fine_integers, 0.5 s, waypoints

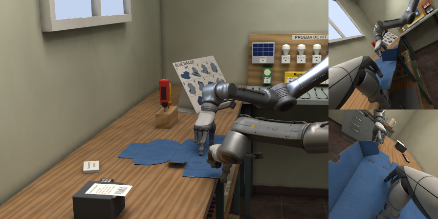R 668 -10 15, -1 2 -100, 28 96 2, 72, tips 9 -11 132, 16 107 136, 6 47 81, -11 44 71. L 588 264 18, 17 -38 -91, -38 83 -42, 24, tips 15 -23 123, 17 -79 124, 7 -47 80, -11 -43 71. Base. Camera 423 1776 566, 22 -95 -21, -98 -22 -3
66805,-1006,1499,-4409,-31013,-312,7177,867,-1107,13207,1647,10702,13559,645,4678,8054,-1069,4356,7131,58793,26386,1754,-6316,29166,-6447,2370,1510,-2285,12254,1679,-7864,12358,657,-4684,7987,-1065,-4297,7119,0,0,0

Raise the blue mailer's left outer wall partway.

66408,-1072,-194,-4246,-30887,-229,5632,960,-537,13338,1961,9805,13763,643,4677,8045,-1043,4372,7201,59688,24035,-198,-6309,29175,-6474,2369,1493,-2371,12237,1696,-7875,12313,735,-4686,8013,-1067,-4296,7127,1,-10,-1
